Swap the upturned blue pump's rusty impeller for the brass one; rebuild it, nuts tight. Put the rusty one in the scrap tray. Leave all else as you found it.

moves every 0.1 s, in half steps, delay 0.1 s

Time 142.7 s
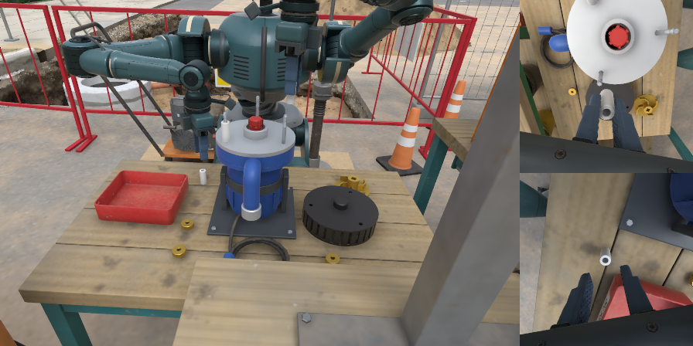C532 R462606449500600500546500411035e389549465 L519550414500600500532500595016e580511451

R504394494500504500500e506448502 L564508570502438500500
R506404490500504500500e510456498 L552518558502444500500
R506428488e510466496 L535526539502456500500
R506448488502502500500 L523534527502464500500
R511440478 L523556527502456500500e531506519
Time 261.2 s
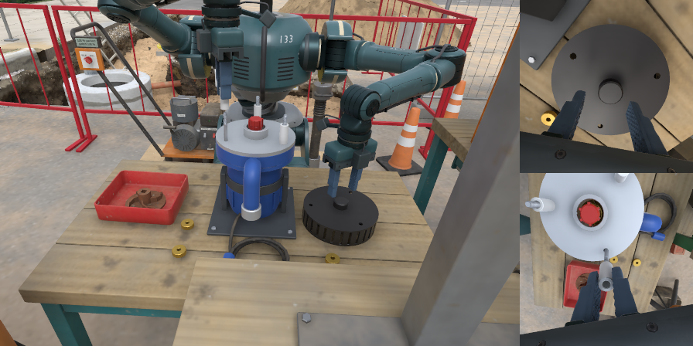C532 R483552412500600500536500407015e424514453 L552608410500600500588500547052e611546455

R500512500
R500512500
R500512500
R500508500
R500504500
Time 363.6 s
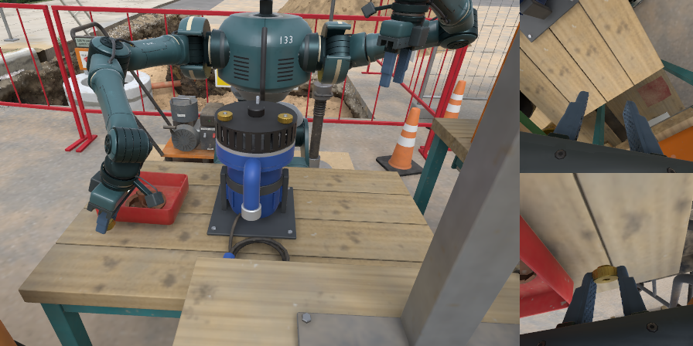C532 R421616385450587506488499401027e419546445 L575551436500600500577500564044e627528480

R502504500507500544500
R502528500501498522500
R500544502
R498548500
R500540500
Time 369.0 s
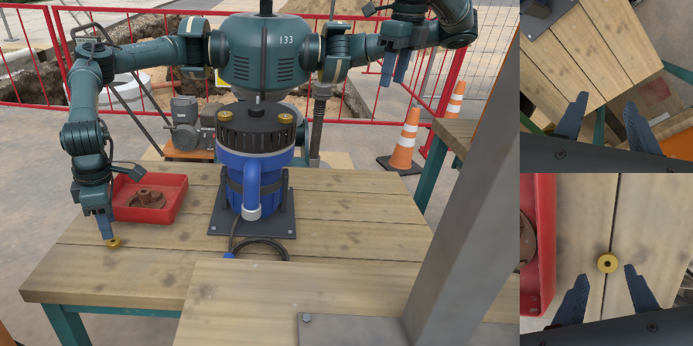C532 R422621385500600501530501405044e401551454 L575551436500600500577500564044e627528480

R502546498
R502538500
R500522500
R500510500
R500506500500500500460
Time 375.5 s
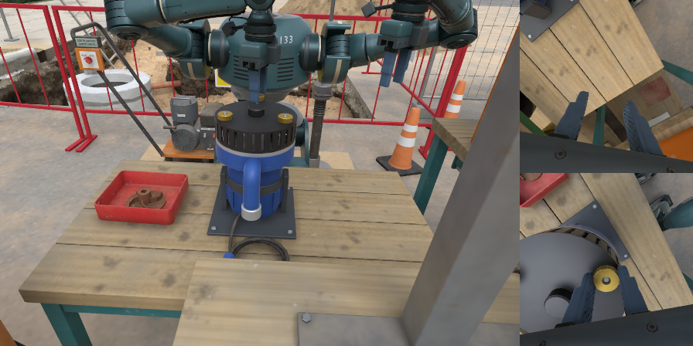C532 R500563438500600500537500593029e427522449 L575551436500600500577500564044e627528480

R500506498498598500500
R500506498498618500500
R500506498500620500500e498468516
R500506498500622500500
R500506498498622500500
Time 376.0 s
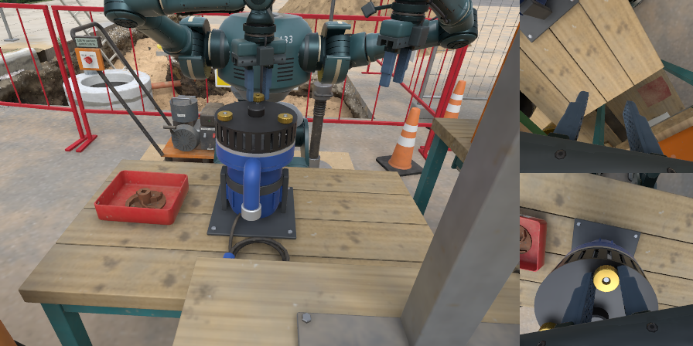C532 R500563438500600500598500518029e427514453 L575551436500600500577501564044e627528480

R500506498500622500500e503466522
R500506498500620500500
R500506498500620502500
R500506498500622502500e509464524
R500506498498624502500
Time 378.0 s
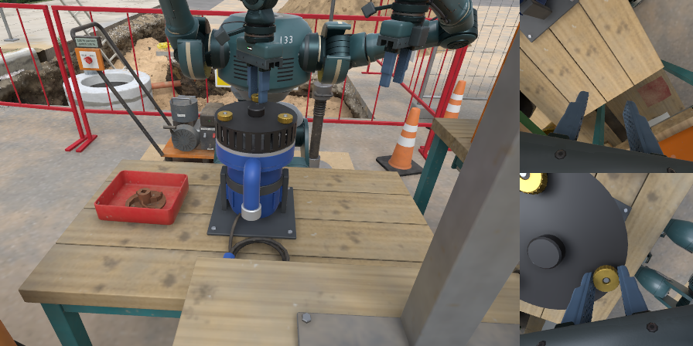C532 R500563438500600500459500591029e439487476 L575551436500600500577500564044e627528480

R498504498500572500500
hold
hold
hold
R500504498500452502510e471526465
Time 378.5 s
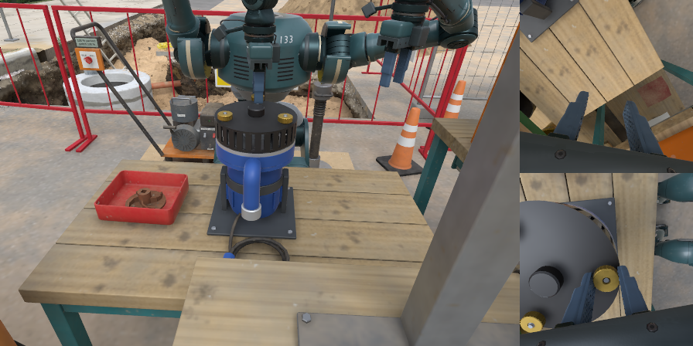C532 R500563438500600500489500599029e441486478 L575551436499600500577500564044e627528481

R500502500500402502509
R500502500502380500500
R502500500500378500500
R502500500500380498500
R500500500502382500500
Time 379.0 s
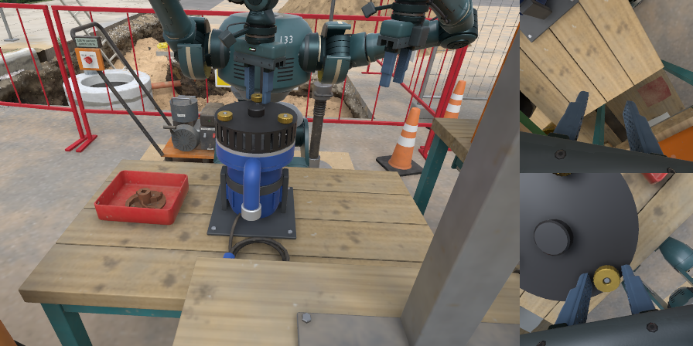C532 R500564438500600500415500552038e433494468 L575551436499600500577500564044e627528480

R500500500500380500500
R500500500500382500500e487534474
R500502500500382500500
R500502500500380500500
R500500500502380500500e493532476
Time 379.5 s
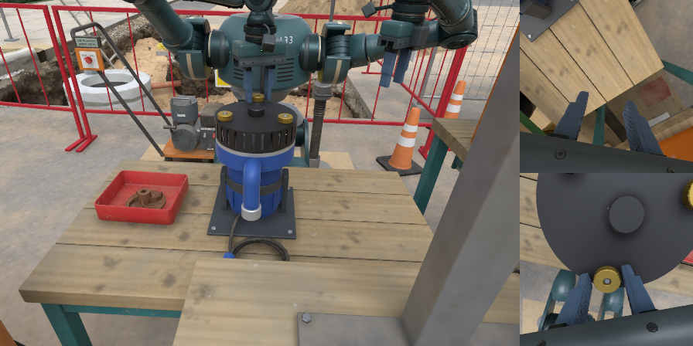C532 R500564438500600500422500438038e428506458 L575551436500600500577500564044e627528480

R500500500502380500500
R500500500500380500500e496524484
R500502500500382500500
R500500500500382500500e498526484
R500500500502380500500
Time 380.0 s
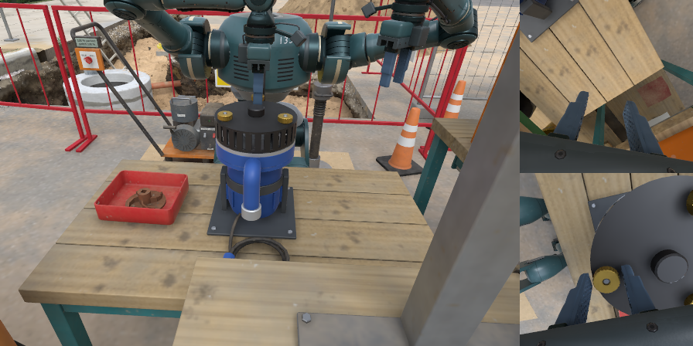C532 R500563438500600500522500402038e427514453 L575551436500600500577500564044e627528480

R500500500502380500500
R500502500500380500500e500530484
R500502500500380500500
R500500500500380500500
R500500500502380500500
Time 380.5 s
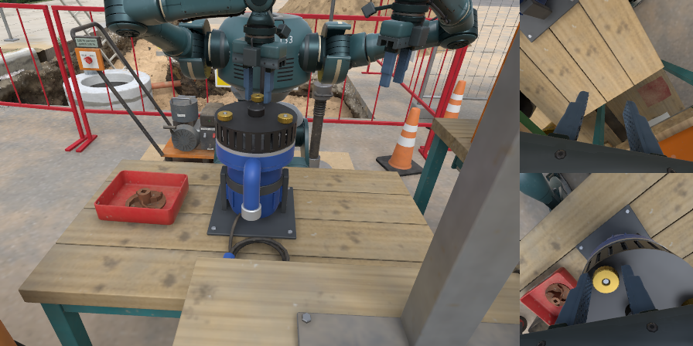C532 R500563438500600500597500477038e427523448 L575551436500600500577500564044e627528480

R500500500502382500500e504522490
R502500500500380500500e502508496
R502500500500382500500e498492504
R500502500500382500500e500498500
R498500500500398500462
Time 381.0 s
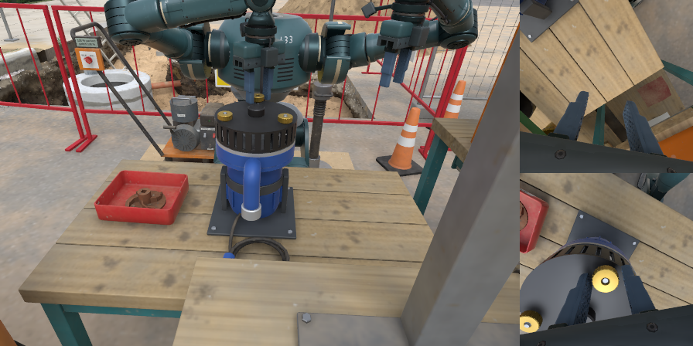C532 R500564438500600500564500577038e428525447 L575551436500600500577500564044e627528480

R500500500500478500500
R500500500500568500500
R500500500500612500500e496470514
R500500500500620500500
R500500500500620500500
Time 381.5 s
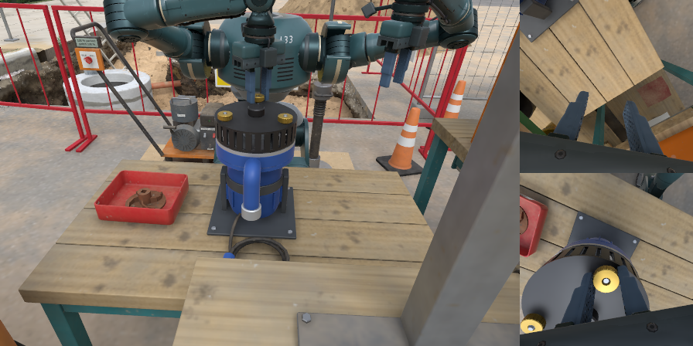C532 R500564438500600500588500548029e427523448 L575551436500600500577500564044e627528480

R500500500500620500500e500468516
R500500500500620500500
R502500500500622500500
R502500500500620502500e503464520
R502500500500622502500
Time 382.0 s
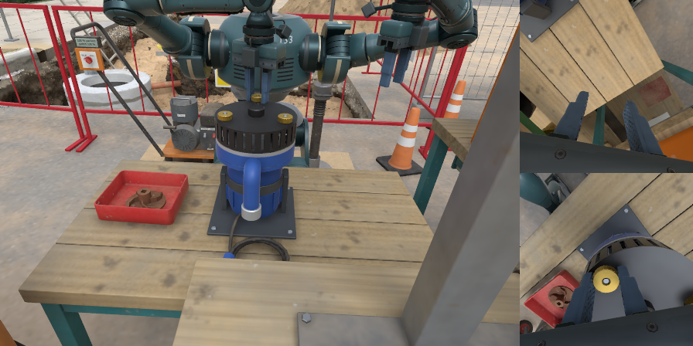C532 R500564438500600500574500433029e427513453 L575551436500600500577500564044e627528480

R502500500500620502500
R502500500500620500500e507464524
R502498500498620500500
R502498498498620500500
R502498498500620500500
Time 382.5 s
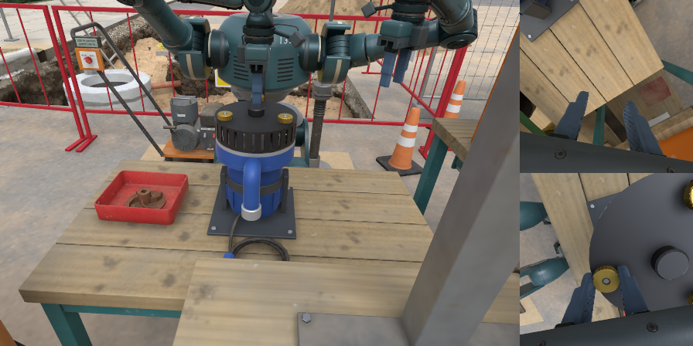C532 R500564438500600500472500404029e428504460 L575551436500600500577500564044e627528480

R502498498498620500500e517460531
R502498498498620500500
R502498498498622500500
R500498498498620502500e525460537
R500498498498620502500
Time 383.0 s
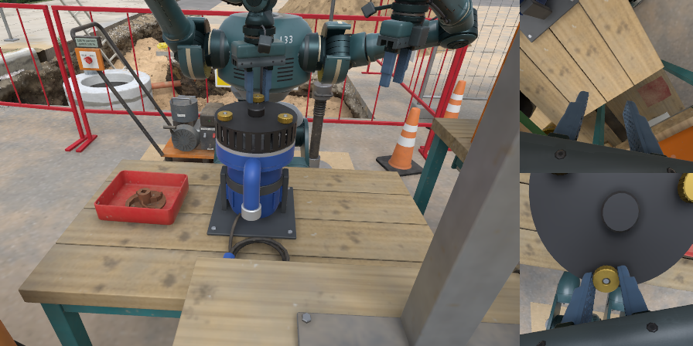C532 R500564439500600501401501484029e433494468 L575551436500600500577500564044e627528480

R500498498498620502500
R500498496498612502500e535466541
R500496496498570502500
R498496496500526502500
R498496498500504500500
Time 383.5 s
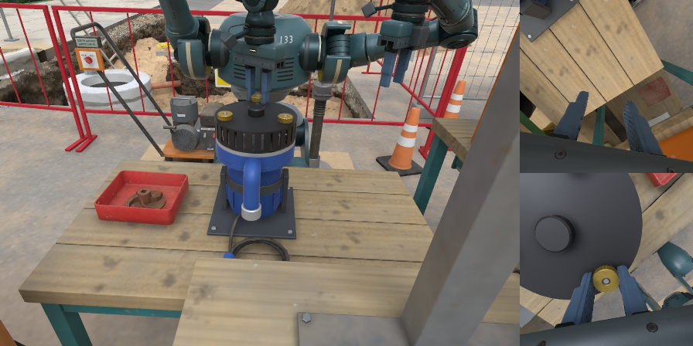C532 R500564439500600500418500557029e439488475 L575551436500600500577500564044e627528481

hold
hold
R500498498500450500510
R500498498500400500509
R500500498500380500500
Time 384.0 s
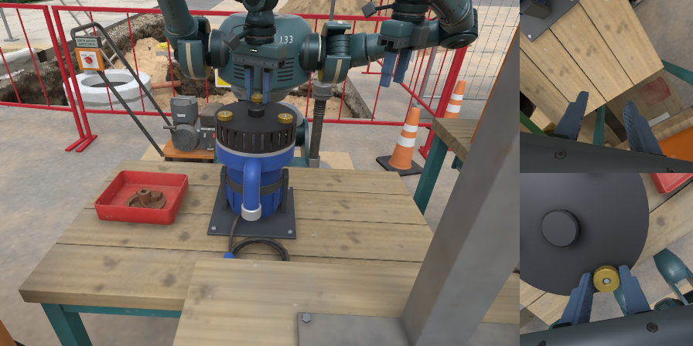C532 R500564438500600500403500525038e436491472 L575551436500600500577500564044e627528480

R500500500500378500500e477534465
R500500502500378500500
R500500500500380500500
R500502500500380500500
R500502500500380500500e487534472
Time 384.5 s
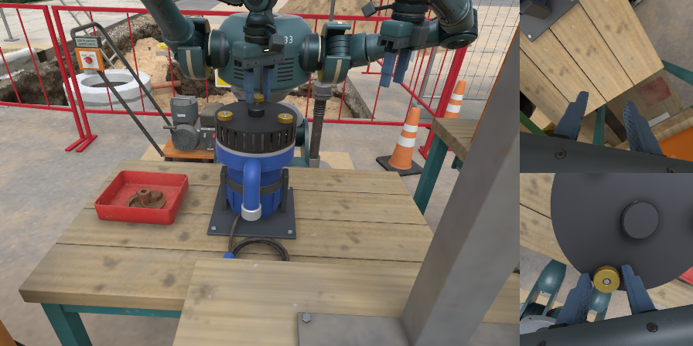C532 R500564438500600500428500431038e431499464 L575551436500600500577500564044e627528480

R500500500500380500500
R500500500500382500500
R500502500500380500500e493534476
R500502500500378500500
R500500500500380500500
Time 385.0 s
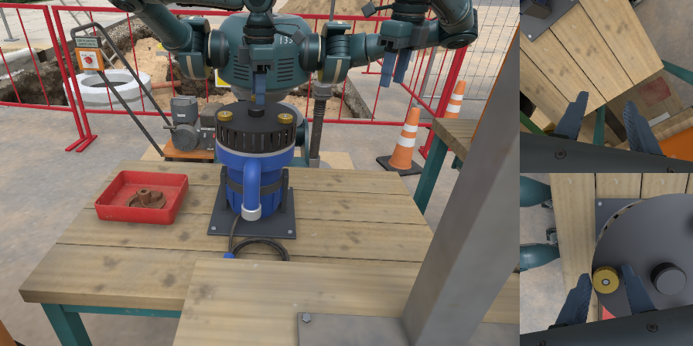C532 R500564438500600500542500409038e427510455 L575551436500600500577500564044e627528480

R500500500502380500500e499532480
R500500500502380500500
R500500500500380500500
R500500500500380500500
R500500500500380500500e504526486
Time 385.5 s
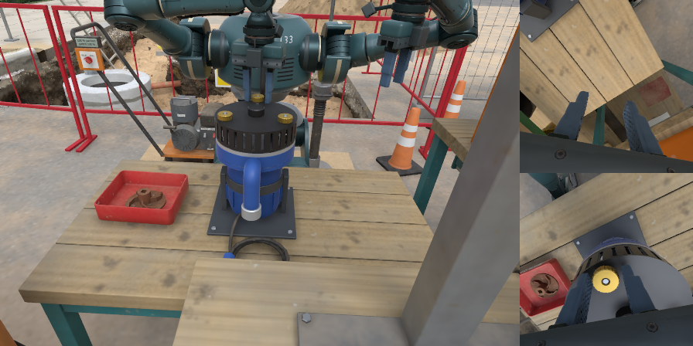C532 R500564438500600500599500486038e427518451 L575551436500600500577500564044e627528480

R502500500500378500500
R500500500500378500500
R500500500500380500500e504528488
R500500500500398500462
R502500500500478500500
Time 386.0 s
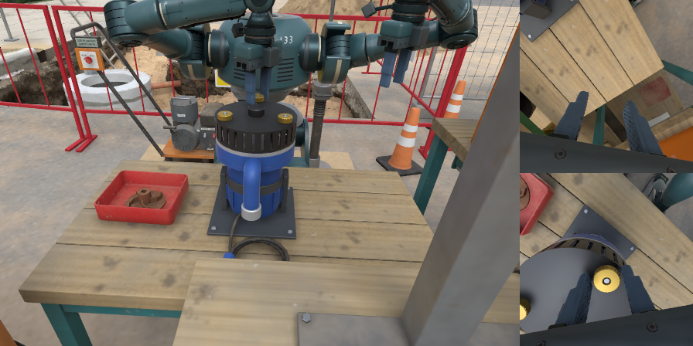C532 R500564438500600500550500587038e428527447 L575551436500600500577500564044e627528480

R500502500500568500500
R500500500500610502500e496468514
R500500500500618502500
R500500500500620500500
R500500500498620500500e498468516
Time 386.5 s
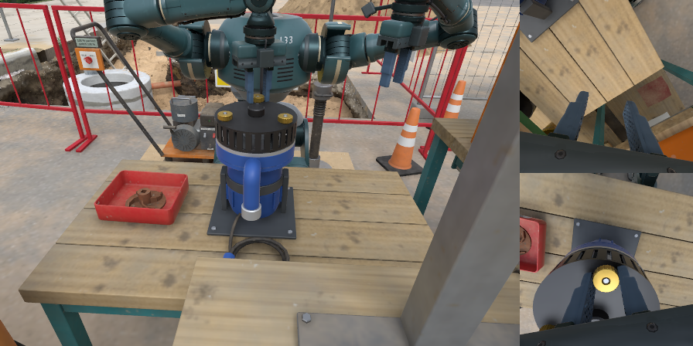C532 R500564438500600500596500527029e427522449 L575551436500600500577500564044e627528480

R500500502498620502500
R502500502500620500500
R502500502500618500500e501466518
R502500502500620500500
R502500500500620500500
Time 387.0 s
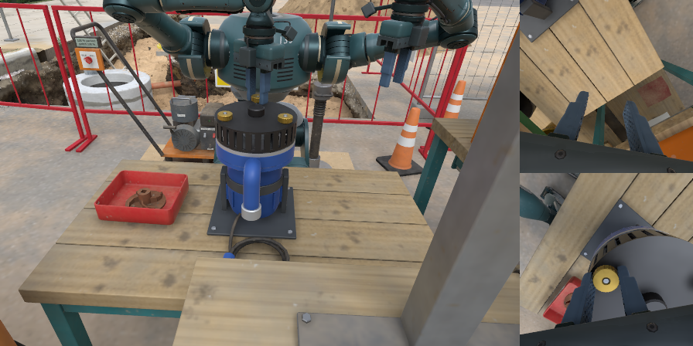C532 R500564438500600500558500419029e427512454 L575551436500600500577500564044e627528480

R502500500500620500500e507464524
R504500500500620500500
R504500500500620500500
R504500500498618500500e513462526
R504500498498620500500
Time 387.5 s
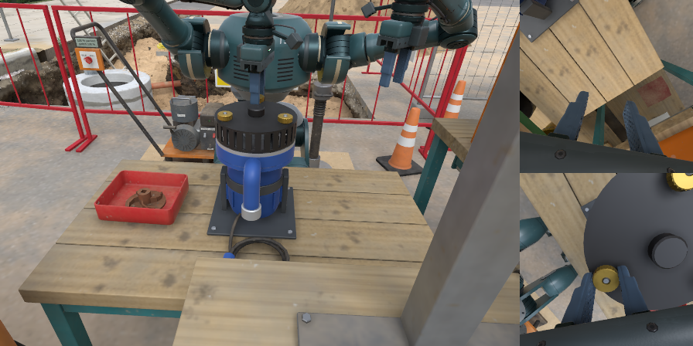C532 R500564438500600500453500412029e429503461 L575551436500600500577500564044e627528480

R502498498500620500500
R502498498498620500500e521462535
R502498498498620502500
R502498498498620502500
R502498496498620500500e531462541
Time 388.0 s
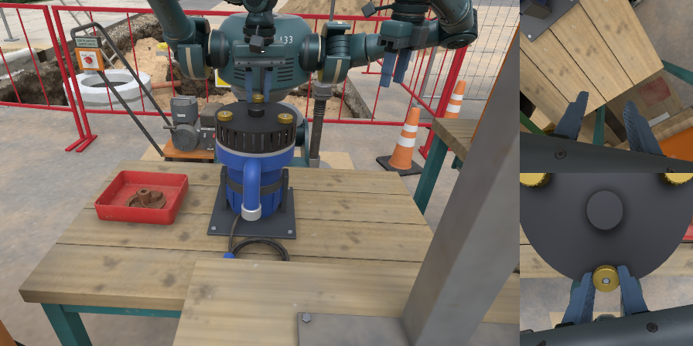C532 R500564439500600501400500504029e434493469 L575551436500600500577500564044e627528480

R500498496498618500500
R500498496498620502500e527474531
R500498498498620502500e512488512
R500498498500620500500e504496504
R498498498500612500500e510492512
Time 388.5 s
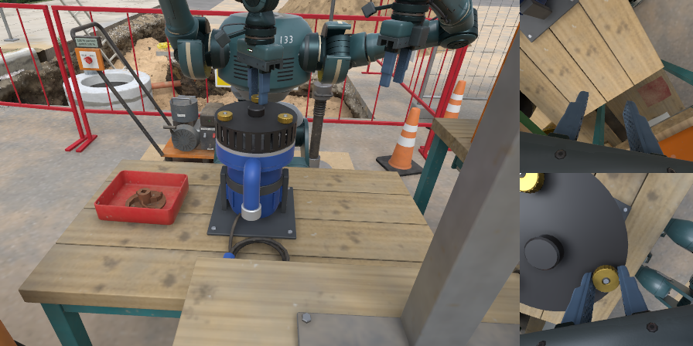C532 R501564439500600500459500591029e439488475 L575551436500600500577500564044e627528480

R498498498500570500500
hold
R498498500500504502500
hold
hold
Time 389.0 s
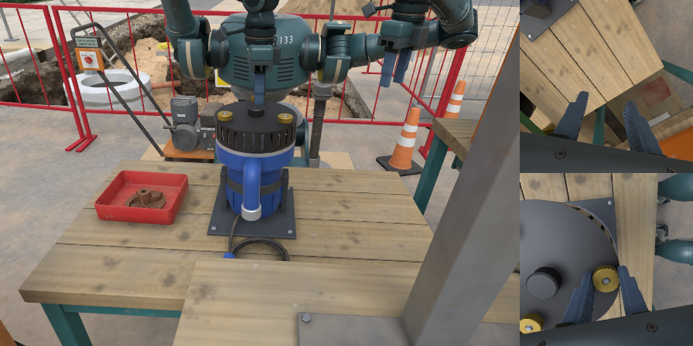C532 R501564439500600500490500599029e441487477 L575551436499600500577500564044e627528480

R500498500500450500510
R500498500500400500509
R500500500500382500500
R500502500500380500500
R500500500500380500500
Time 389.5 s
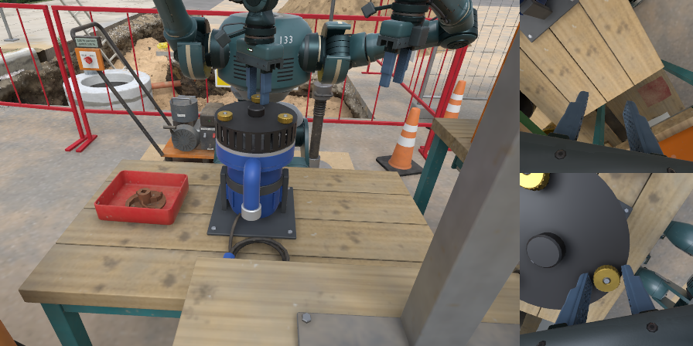C532 R500564438500600500421500562038e434493469 L575551436500600500577500564044e627528480

R500500500500380500500
R500502500500382500500
R500502500500380500500e487534470
R500500500500382500500
R500500500500382500500
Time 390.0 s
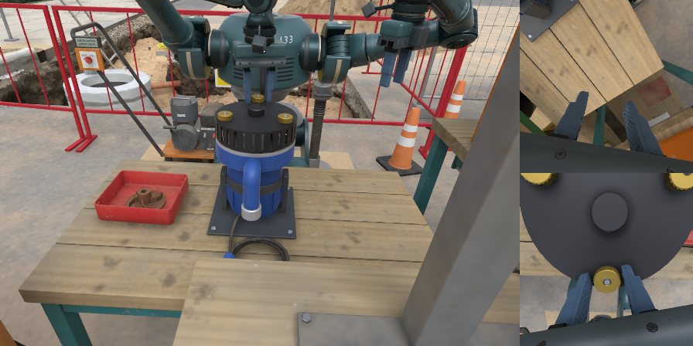C532 R500564438500600500410500457038e429503460 L575551436499600500577501564044e627528480

R500502500500380500500
R500500500500380500500e497532478
R500500500500380500500
R500500500500380500500
R500502500502378500500
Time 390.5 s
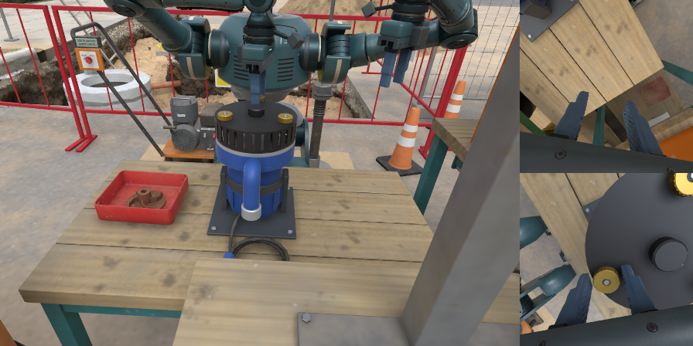C532 R500564438500600500488500401038e427511455 L575551436499600500577500564044e627528480

R500500500502380500500e503530482
R502500500500380500500
R500500500500382500500
R500502500500380500500
R500500500500380500500e502526488
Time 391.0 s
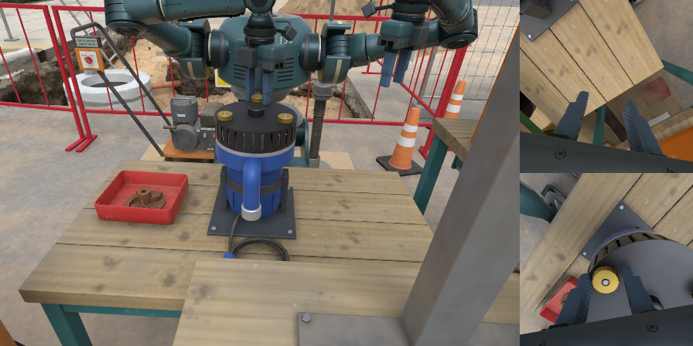C532 R500564438500600500584500446038e427520450 L575551436500600500577500564044e627528480

R500500500500380500500
R500500500500380500500e504518492
R500502500502380500500e502502498
R500500500500382500500
R500500500500380500500
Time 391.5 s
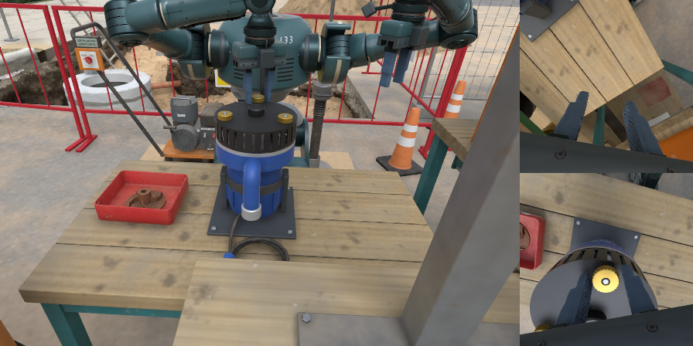C532 R500564438500600500579500561038e428526447 L575551436500600500577501564044e627528480

R500500500500396500462e504520492
R500500500500482500500
R500500500500570500500
R500500500500612500500
R500500500500620500500e496468514
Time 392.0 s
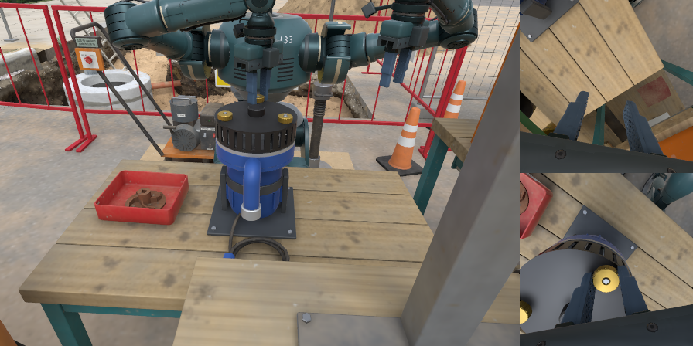C532 R500564438500600500582500557028e428526447 L575551436500600500577500564044e627528480

R500500500500622500500
R502500500500620500500
R502500500500620502500e500468516
R502500502500622502500
R502500500500620500500
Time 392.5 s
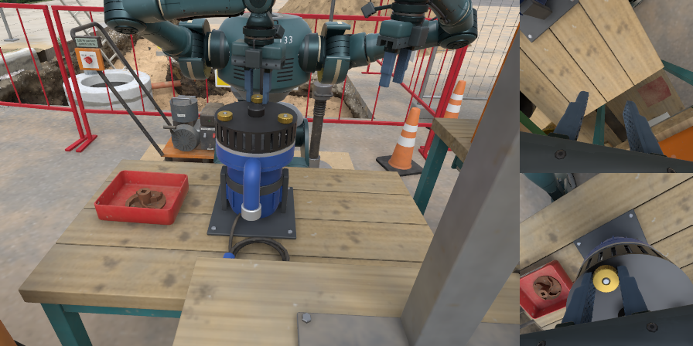C532 R500564438500600500592500461028e427519450 L575551436500600500577500564044e627528480

R502500500500618500500e501466518
R504500500500620500500
R504500500500622500500
R504500500498622500500e507464522
R504500500498620500500
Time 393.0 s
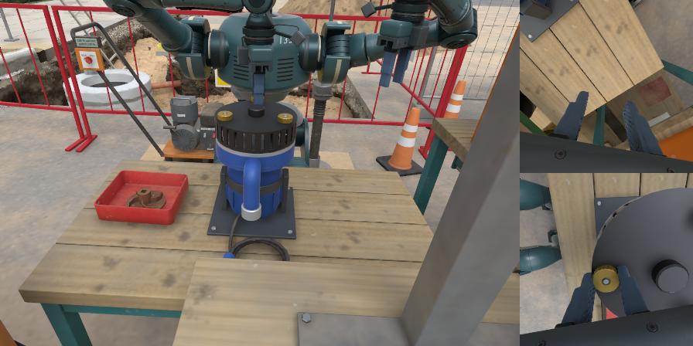C532 R500564438500600500494500400028e427509456 L575551436500600500577500564044e627528480

R504500498498622500500e511460526
R504500498498620500500
R504500498498620500500
R504498498498620500500e519462533
R502498498498622500500
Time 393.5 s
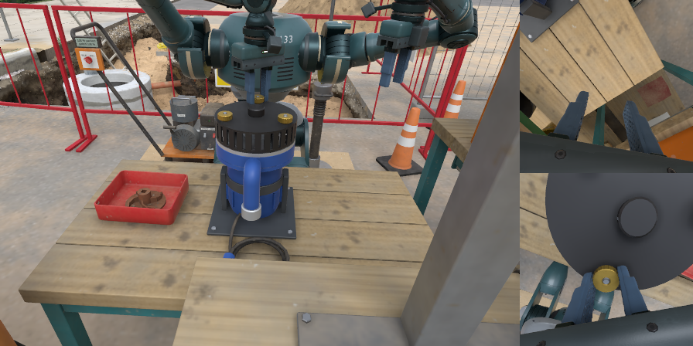C532 R500564439500600500412501452028e429501462 L575551436500600500577500564044e627528481

R502498498498622502500
R502498498500620502500e529460539
R502498498498612500500
R502498498498572500500
hold
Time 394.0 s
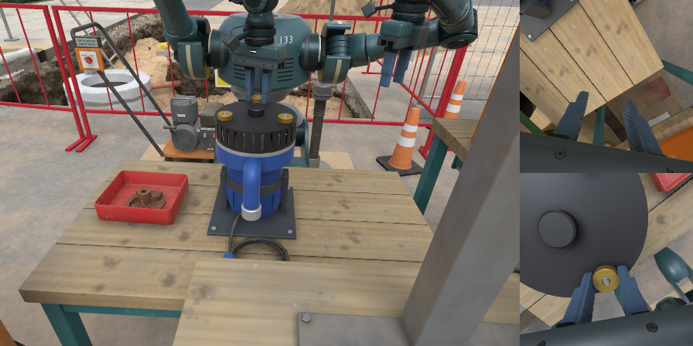C532 R500565439500600500417500555028e436490472 L575551436500600500577500564044e627528480

R500498498500504500500
hold
R500498498500490500510
R500498498500448500500
R500500500500404500500
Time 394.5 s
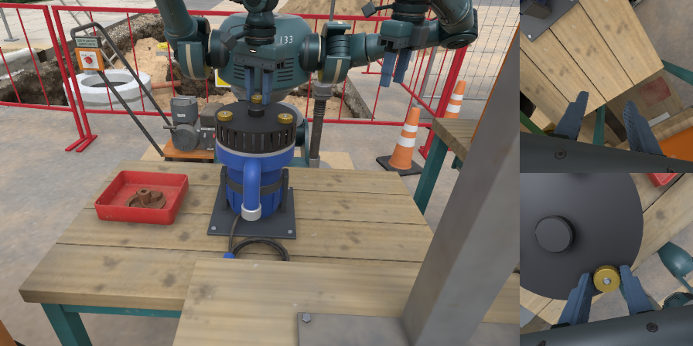C532 R500564438500600500410500544038e435492471 L575551436499600500577500564044e627528480

R500500500500384500500
R500502500500380500500e481534467
R500502500500380500500
R500500500500378500500
R500500500500380500500
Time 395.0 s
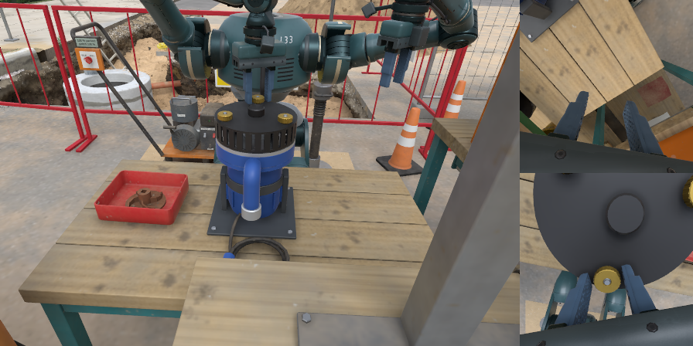C532 R500564438500600500414500449038e430499463 L575551436499600500577500564044e627528480

R500500500502380500500e491534474
R500502500502380502500
R500502500500380500500
R500500500500380500500
R500500500500380500500e497530480
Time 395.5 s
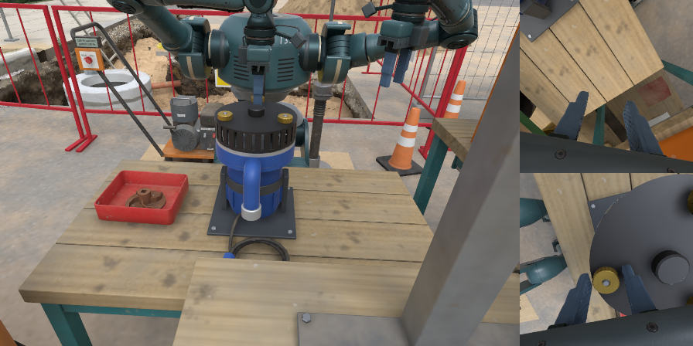C532 R500564438500600500509500400038e428509456 L575551436499600500577500564044e627528480

R500500500502380500500
R500500500502380500500
R500502500500380500500e500530484
R500502500500380500500
R500500500500378500500
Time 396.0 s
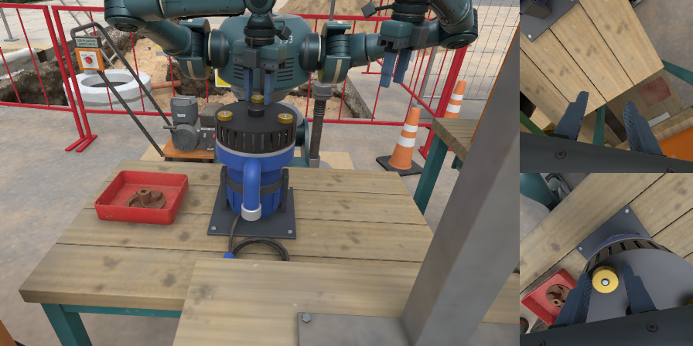C532 R500564438500600500597500476038e427520450 L575551436500600500577500564044e627528480

R500500500502380500500
R500500500502380500500e504526488
R500500500500380500500
R500500500500380500500
R500500500500396500462
